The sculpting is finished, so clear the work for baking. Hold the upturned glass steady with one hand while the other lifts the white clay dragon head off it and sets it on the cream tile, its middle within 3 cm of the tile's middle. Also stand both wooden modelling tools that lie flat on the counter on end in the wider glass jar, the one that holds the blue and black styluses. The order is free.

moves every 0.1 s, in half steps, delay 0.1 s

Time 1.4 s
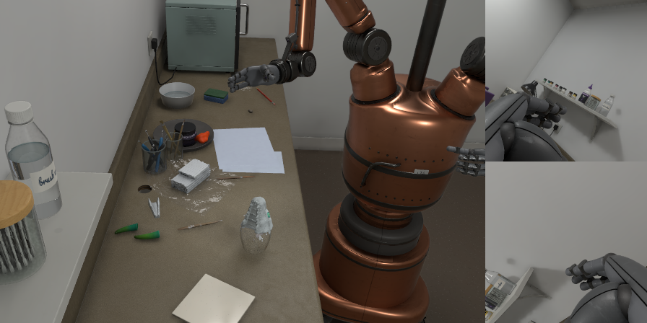C534 R510619516486483403402518511081t513490603i518589604m503590605r489590602e551561597 L628644480402493519516530594081t513510603i518411604m503411605r489410602e695587512

hold
R501500498503500499500 L493502501501500498500
R502504496506502501500 L479506502502502496500
R506508492513504499500 L455512502503504493500
R511514490522506499500 L432520500505504489500
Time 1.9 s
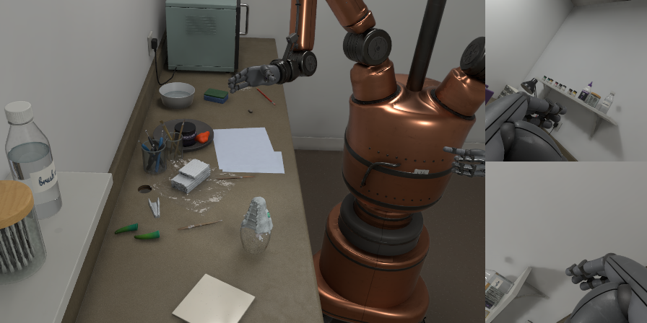C534 R510619515485486402402518513081t513490603i518589604m503590605r489590602e551561597 L625645480402494520517529594081t513510603i518411604m503411605r489410602e694587512

R516518490529508498500 L413526502504506486500
R519522491532510497500 L406528504505506485500
R525524494532510497500 L402530504507506484500
R527526494534508498500 L403530502507506484500e433508498
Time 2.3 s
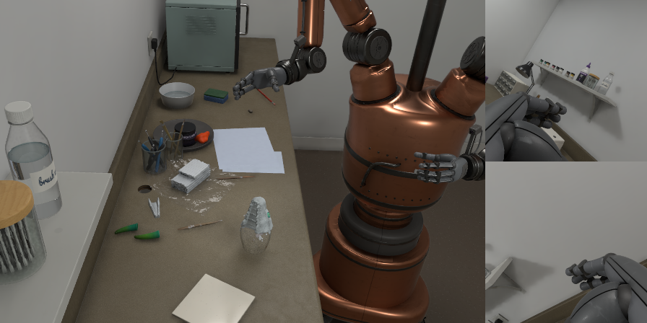C534 R514624513478507403404515522081t513490603i518589604m503590605r489590602e554559596 L606651480403503524524523594081t513510603i518411604m503411605r489410602e684589510

R528526497534508498500 L400530503506508483500
R529524498534510498500 L400530503506508483500
R530524501534510498500 L403530502506506483500
R532526501534510498500 L403530502506506483500
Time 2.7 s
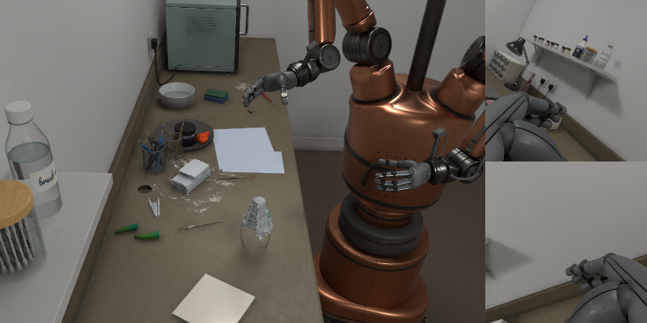C534 R520632513472534410406509533081t513490603i518589604m503590605r489590602e557557593 L582659481406515530532514594081t513510603i518411604m503411605r489410602e667593510

R533526504533508500500 L402530504507506484500
R532524506531508499500 L401530501506506483500
R527520508525506498500 L403528500506506483500e433526516
R521514507516504498500 L410526501505504485500e434528519
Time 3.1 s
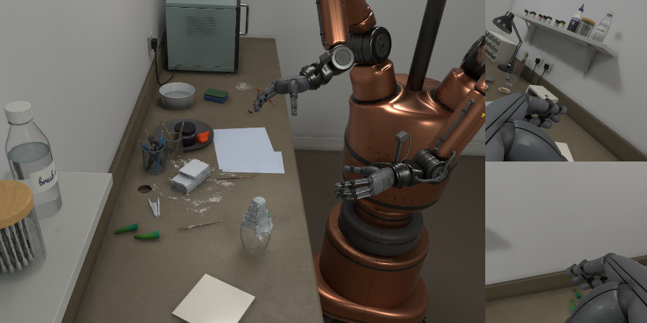C534 R526637514467552421408502539081t513490603i518589604m503590605r489590602e558557590 L563664481409523536538506592081t513510603i518411604m503411605r489410602e657598511

R511508505507504499500 L428522503506504487500
R504502502503502499500 L453514503504502491500
L476508500
R502498501 L492502499
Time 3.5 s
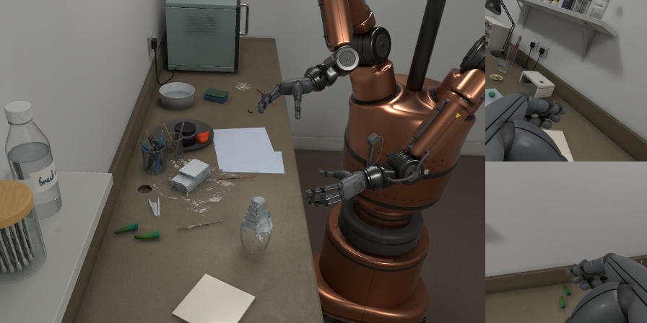C534 R528639515466556425409500541081t513490603i518589604m503590605r489590602e558558589 L549669482413529539541500591081t513510603i518411604m503411605r489410602e645604514

hold
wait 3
L502500501
R499506502 L501506503
R499516502e497518501 L500516500e499516502
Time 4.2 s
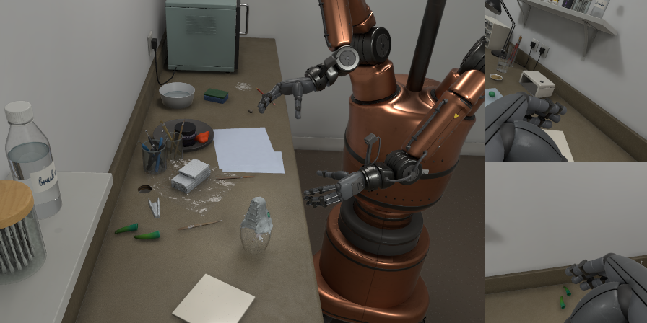C534 R528639515466556424409500541081t513490603i518589604m503590605r489590602e558558589 L549669482412529539540500592081t513510603i518411604m503411605r489410602e645604514

R500528500e501532503 L500528500e499530502
R500538500e503540503 L500538500e502540501
R500544500e499544497 L500544500e500544500
R502554501e492550490 L500554500e498552499
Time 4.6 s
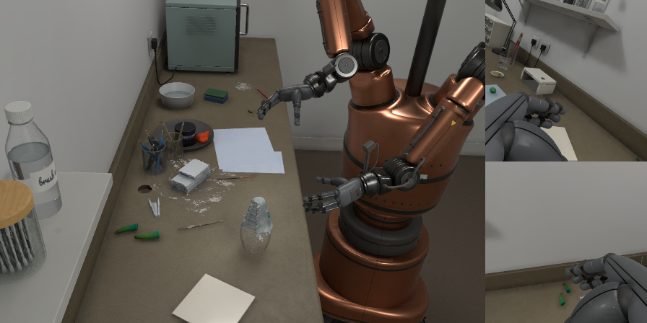C534 R528646515466556424409500541081t513490603i518589604m503590605r489590602e557566589 L549676482412529539540500592081t513510603i518411604m503411605r489410602e645612514

R502550501e494546493 L499550502e498548499
R500542500e498542499 L500542500e500542500
R500538500e500540500 L502538501e500540500
R500538500e502540501 L502538501e500540500
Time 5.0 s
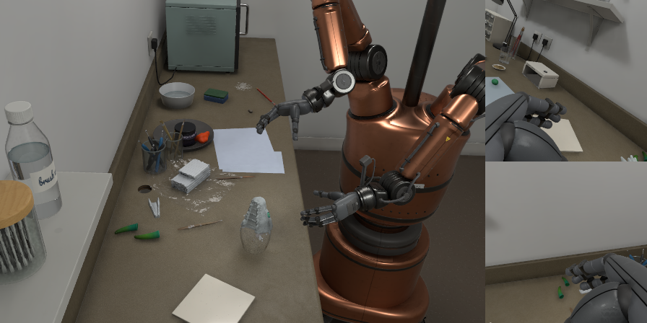C534 R528655515466556424409500541081t513490603i518589604m503590605r489590602e556573588 L549685482412529539540500591081t513510603i518411604m503411605r489410602e645620514

R500540500e502542501 L500540500e500542500
R500540500e500542500 L500542500e500542500
R501540503e500540500 L499540502e500542500
R502538501e500540500 L500540500e500540500
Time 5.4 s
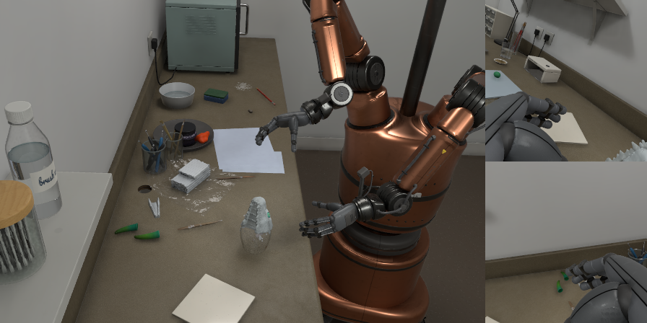C534 R528664515466556424409500541081t513490603i518589604m503590605r489590602e556582588 L549694482412529539540500591081t513510603i518411604m503411605r489410602e645629514

R500538500e502540501 L502538501e500538500
R500538500e502540501 L502538501e502540501
R500538500e501540503 L500538500e500540500
R499540502e500542500 L500540500e500542500
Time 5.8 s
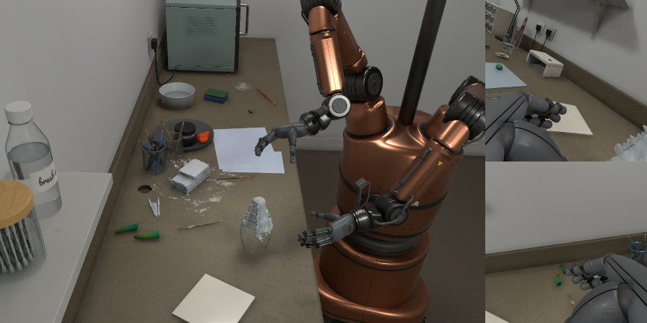C534 R528674515466556424409500541081t513490603i518589604m503590605r489590602e557593588 L549704482412529539540500591081t513510603i518411604m503411605r489410602e645639514

R500540500e500542500 L500540500e500542500
R502540501e500542500 L500540500e500540500
R502542501e500542500 L500542500e500542500
R500538500e504540502 L499538502e500540500
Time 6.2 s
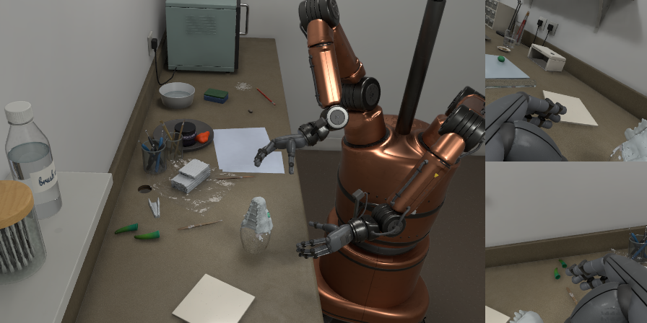C534 R528682515466556424409500541081t513490603i518589604m503590605r489590602e556602588 L549713482412529539540500592081t513510603i518411604m503411605r489410602e645649514

R500528500e507536508 L500528500e504532502
R499516502e507524508 L502516501e502520501
R499506502
L500500500
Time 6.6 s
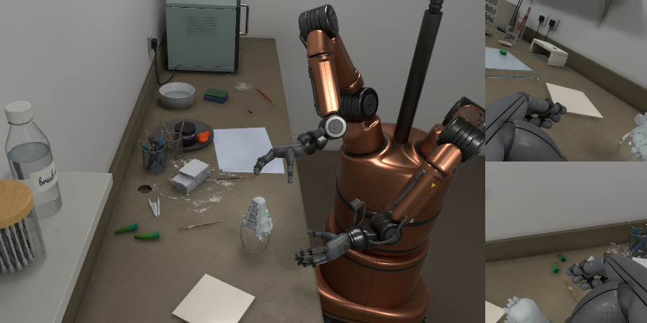C534 R528688515466556424409500541081t513490603i518589604m503590605r489590602e558607589 L549718482412529539540500592081t513510603i518411604m503411605r489410602e645653514

hold
hold
hold
R502500501
Lt500503499i500496498m500498499
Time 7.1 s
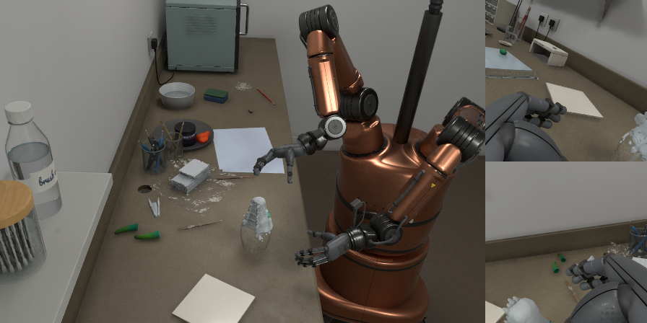C534 R528688515466556424409500541081t513490603i518589604m503590605r489590602e558607589 L549718482412529539540500592081t513510603i518411604m503410605r489410602e645653514

Lt500510495i500489494m500492496r500495498
Lt499516491i500484491m500488493r500490494
Lt499517488i500483489m500482488r500482488
Lt498512490i500486489m500487490r500487490
Lm500491493
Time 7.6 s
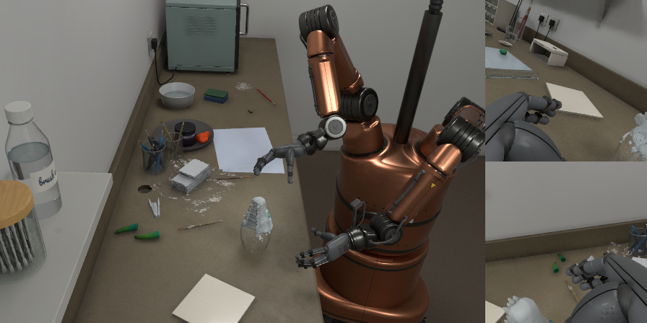C534 R528688515466556424409500541081t513490603i518589604m503590605r489590602e558607589 L549718482412529539540500592081t512527594i518397597m503395596r489397594e645653514

Li500495494m500496496r500494495
Lt500501499i500498497r500496497
R500500500t500506501i500494501m500493500r500493500 L499500502500502500500t502497503i500507505m500505504r500504504
R499504497500502500500t500512501i500488501m500488500r500488500 L491502505t502490508i500506504m500511508r500507506
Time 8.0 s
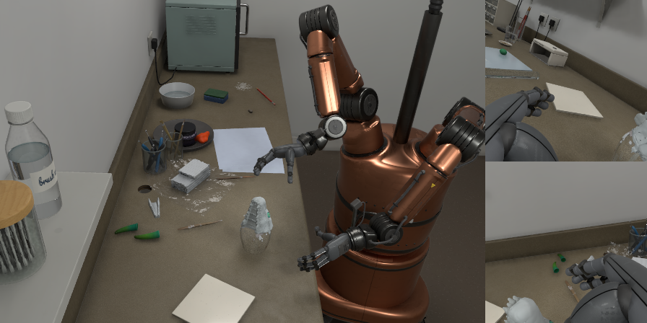C534 R528688515466556424409500541081t513490603i518589604m503590605r489590602e558607589 L549718482412529539540500592081t511531590i518390590m503390591r489390588e645653514

R497510492502506501500t500513501i500487501m500488500r500488500 L480506511501502503500i500505504m500510508r500505504
R493518486503510499500t500505500i500496500m500495500r500495500 L464512521503504503500t501494505i500505504m500505504r500506504
R489524480503512497500t500504500i500497500m500495500r500496500 L450518528502506505500t500501499m500502502
R487528475503516497500t500504500m500499500 L441522533504508506500t500502498i500504503
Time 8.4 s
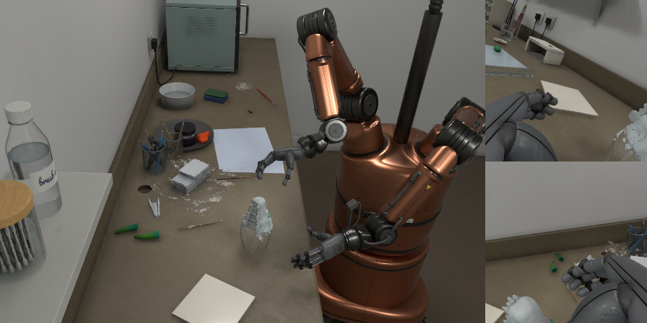C534 R527691513463557427411500546063t513502605i518577606m503578605r490578602e554610583 L543720485413527542543500590081t513522597i518398596m503399599r489398595e641658515

R486532472504518500500t500508500i500495500m500498500 L439522534504508506500t500500499
R486532472504514500500t500502500i500499500 L439520532t500499501i500502501m500501500
R486530474503508499500t500499500m500499500 L444516532499502502500t500497502i500503501m500502500
R485524476501504498500t500497500m500499500 L449512530t500499501i501500500m500500499
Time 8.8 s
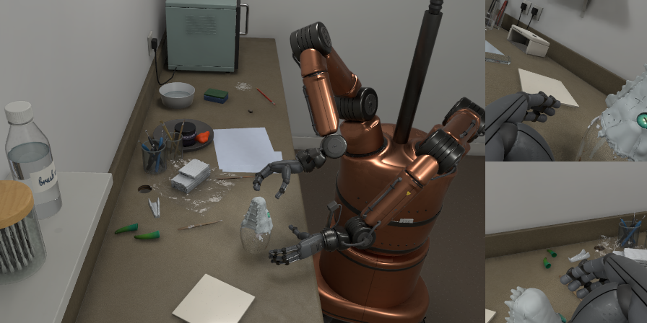C534 R524697508456560433416499554055t513507605i518573606m503576605r490576602e551616575 L532724491414523546547500588081t513522596i517401598m503400600r489400596e635666518

R485522476500502500500 L455512526t500499501i500499500m500499500
R486518478 L465510519m500499500
R487516481 L474508514
R489514486 L482502510
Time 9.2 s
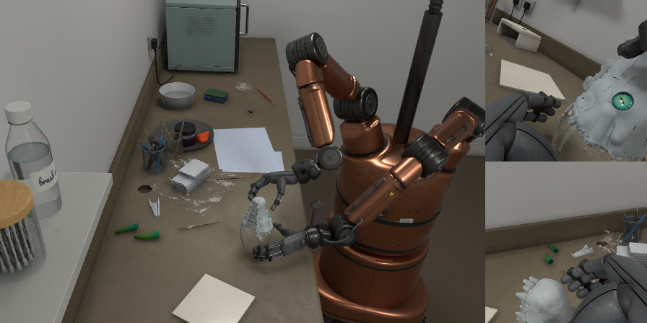C534 R521702503455560434417499556058t513505605i518574606m503575605r490575602e548622570 L522727497414523546548500588081t513521598i518401599m503400599r489400596e629672522

R492510490 L489502506t500495503i500509505m500507505r500507504
R496506494 Lt500488506i500514507m500512506r500512506
R498502495 Li500515506m500513505r500512505
Lt500489504i500513503m500513502r500511503
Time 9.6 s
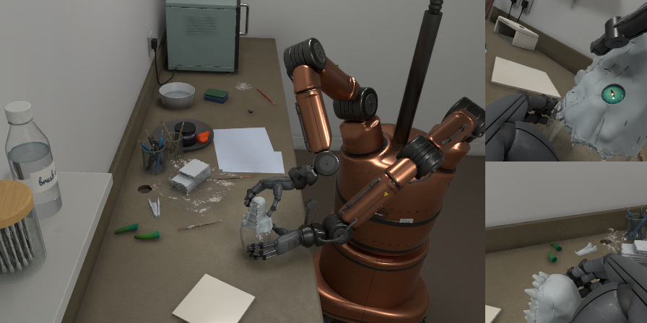C534 R519704500455560434417499556058t513504605i518574606m503575605r490575602e547624567 L519728498414523546548500588081t513517601i518407603m503406603r489406599e627674524

R500500500 Lt500488502i500506501m500511501r500507501
Lt500499500i500499500m500505500r500506500
Lt500501500i500502501m500499500r500507500
Lt500497501i500506501m500501500
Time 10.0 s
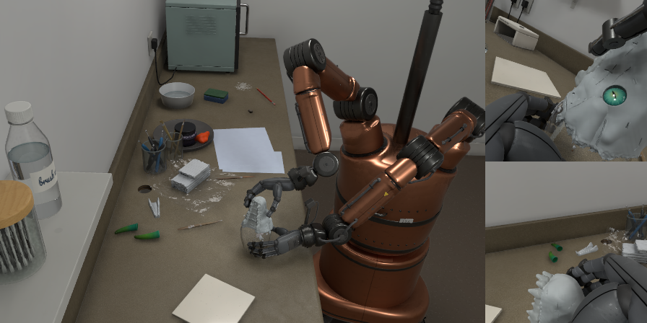C534 R519705500455560434417499556058t513504605i518574606m503575605r490575602e547624567 L519728498414523546547500588080t512508603i517415605m503417605r490417602e627674524

Rt500501500m500499500r500499500 Lt501491502i500509501m500502500
Rt500504500i500496500m500495500r500495500 Lt501488503m500504500
R503498503t500505500i500495500m500494500r500494500 Lt500487503i500508501m500506500r500502500
Rt500511500i500489500m500488500r500488500 Lt500486503i500510501m500506500r500504500
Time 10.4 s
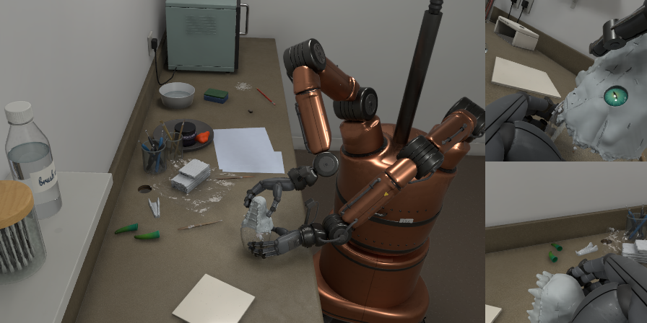C534 R519705500455560434417499556056t513505605i518574606m503574605r490574602e547624567 L519728498414523546547500588079t513509604i517417605m503418605r490422602e627674524

Rt500511500i500489500m500488500r500488500 Lr500502500
Rt500511500i500489500m500489500r500489500
R500500500m500494500r500495500
Rt500502499i500498499m500498499r500499499
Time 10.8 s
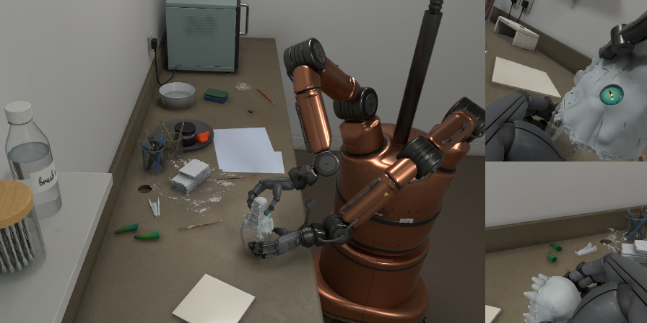C534 R519704500455560434417499556036t513513605i518561606m503562606r489563603e547624567 L520728498414523546547500588078t512509604i518418605m503419605r489422602e627674524

Rt500506499i500496499m500496499r500498499
Rr500498499
Rt500507499r500499500
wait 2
R502496501
R502492501
R501480498
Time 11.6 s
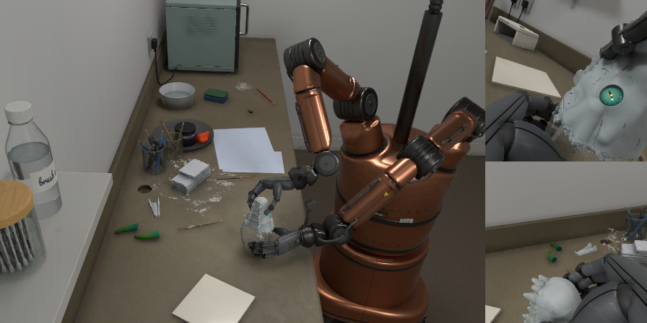C534 R519704500455560434417499556036t512513605i518560605m503562606r489564602e547624567 L519728498414523546547500588078t512509604i518418605m503419605r489422602e627674524

R501466498
R502456501
R501450503
R499458502
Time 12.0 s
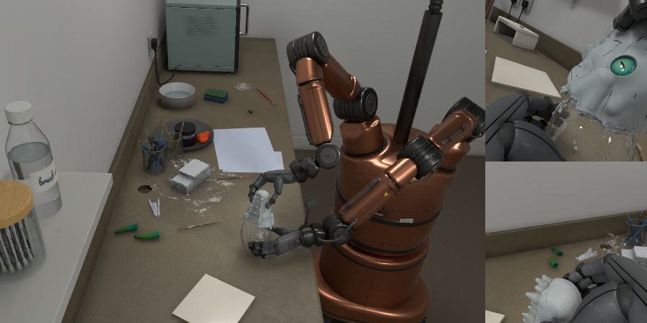C534 R519697500455560434417499556035t512513604i518560605m503562606r489563602e549620570 L519728498414523546548500588078t513509604i518418605m503419605r489422602e627674524

R499470502
hold
R500494500
R500498500
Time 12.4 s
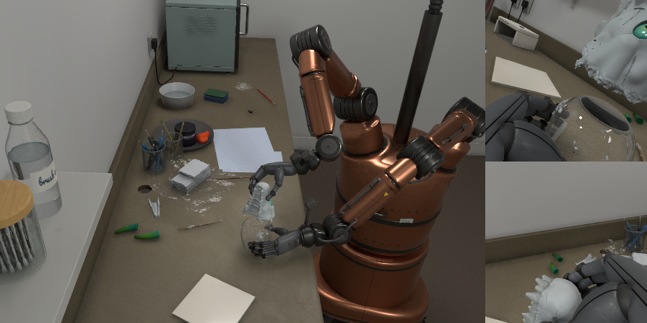C534 R519692500455560434417499556035t512513604i518560605m503562606r489563602e551617573 L519728498414523546547500588078t513509604i518418605m503419605r489422602e627674524

hold
R500498500
R494498489501498498500
R488498473501494498500e489512495
R477500450503488497500
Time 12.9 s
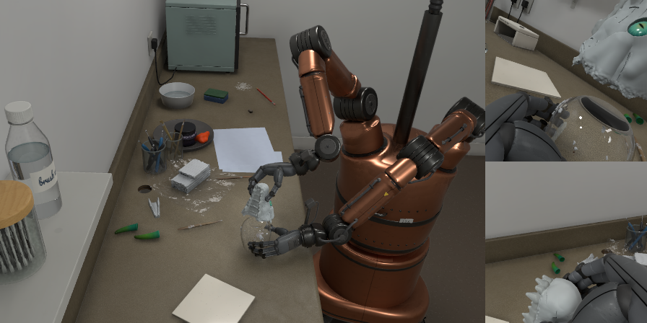C534 R518692497457561433416500554035t512513604i518560605m503562606r489563602e550618573 L519728498414523546547500588078t513509604i518418605m503419605r489422602e627674524

R464502429504482495500
R457504417507480494500
R455506411507478494500
R457512410507478494500
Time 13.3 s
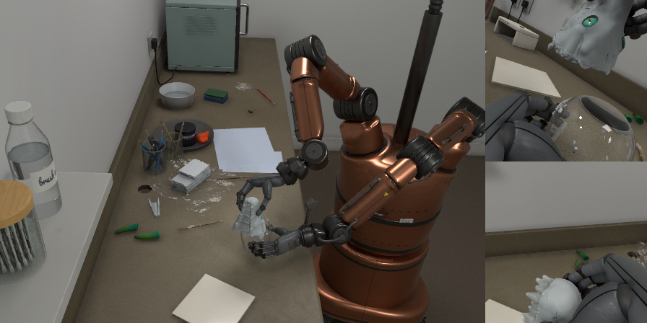C534 R511693483467565432410501544035t512513604i518560605m503562606r489563602e548623569 L519728498414523546547500588078t513509604i518418605m503419605r489422602e627674524

R457516410505476494500
R460524414505476494500
R458530417505478494500
R462538419507476494500r500499500
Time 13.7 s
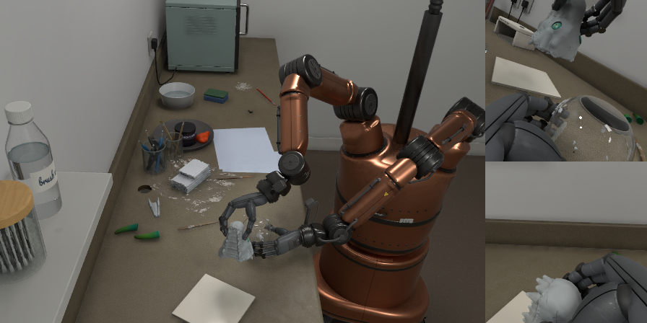C534 R502698464482570430404504528035t512513604i518560605m503562606r489563602e545633560 L519728498414523546547500588078t513509604i518418605m503419605r489422602e627674524

R464546424506476496500
R470556436505476494500
R477562450505476494500
R484558468504480495500
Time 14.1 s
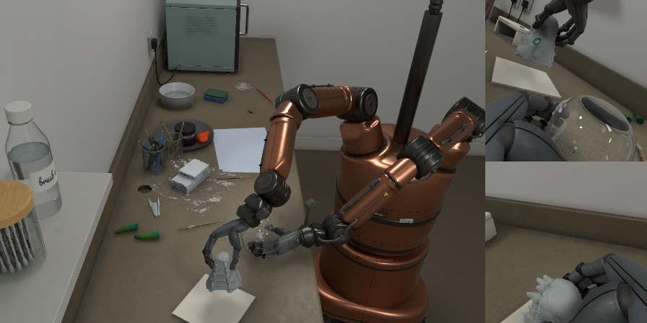C534 R496709448497573432401507512035t512513604i518560605m503562606r489563602e543651550 L519728498414523546547500588078t513509604i518418605m503419605r489422602e627674524

R490552482503486497500
R496536494
R501522498500496500500
R500510500
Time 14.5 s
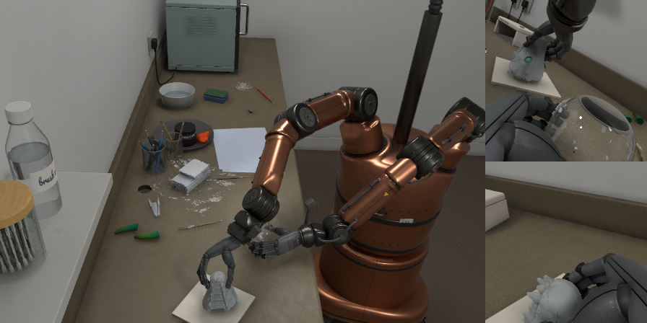C534 R494720445505575434400509503035t512513604i518560605m503562606r489563602e543664546 L519728498414523546547500588078t513509604i518418605m503419605r489422602e627674524

R499506502500500500500
hold
R502498501
hold
hold
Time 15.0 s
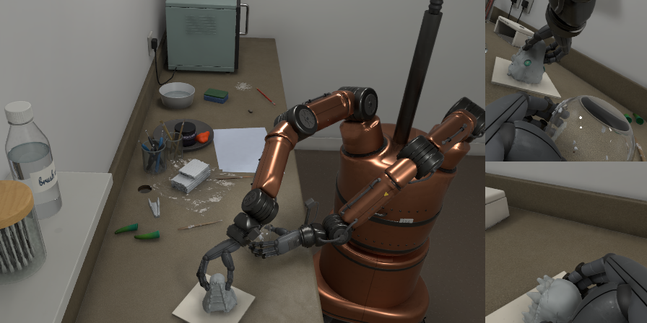C534 R494721445505575434400509503035t512513604i518560605m503562606r489563602e543665546 L519728498414523546547500588078t513509604i518418605m503419605r489422602e627674524

hold
hold
R502496501
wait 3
Rt501505500i500499500m500498499 Lt500494502i500505501m500503500
Rt500499500i500505500m500504499r500505500 Lt499500500i500500501m500501500r500500501
Rt500494500i500511500m500510499r500510500 Lt500502499i500498500m500498500r500498500
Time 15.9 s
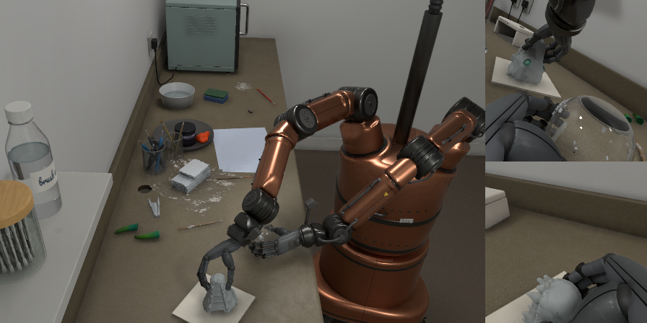C534 R494720445505575434400509503035t512513605i518560605m503562606r489563602e543665546 L519728498414523546547500588079t512510603i518418605m503419605r489423602e627674524

Rt500492500i500513500m500511500r500511500 Lt500502499i500496500m500495500r500495500
Rm500509500 Lt500506497i500490496m500487498r500484497
Rm500504500 Lt499510494i500487493m500485495r500483496
Lt500507497i500490495m500489496r500486495
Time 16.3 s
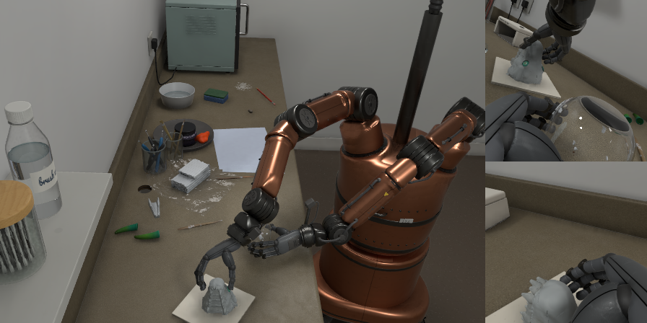C534 R494720445505575434400509503055t512506605i518573606m503574605r489574602e543665546 L519728498414523546547500588081t512516601i518408602m503407603r489409600e627674524

Lt500503498r500493497
hold
hold
hold
hold
